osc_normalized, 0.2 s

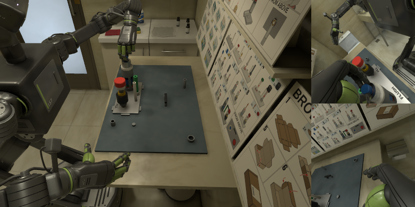R 369 -279 181, -1 89 -45, 96 -11 -24, 96, tips 15 -12 123, 21 106 124, 4 106 125, -13 107 122, -28 104 102. L 356 225 206, -2 -2 -100, 18 98 -2, 15, tips 15 -29 124, 24 -60 125, 6 -60 125, -10 -43 56, -22 -42 50. Base. Camera 518 -617 674, -2 74 -67, 100 2 0

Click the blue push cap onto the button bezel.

[0.000, 0.000, 0.000, 0.000, 0.000, 0.000, -1.00, 0.000, 0.000, 0.000, 0.000, 0.000, 0.000, 0.000, 0.000, 0.000, 0.000, 0.000, 0.000, 0.000, 0.000, 0.000, -0.001, 0.000, -0.019, 0.000, 0.000, 0.000, 0.98, 0.000, 0.000, 0.000, 0.000, 0.000, 0.000, 0.000, 0.000, 0.000, 0.000, 0.000, 0.000, 0.000, 0.000, 0.000, 0.000, 0.000, 0.000]
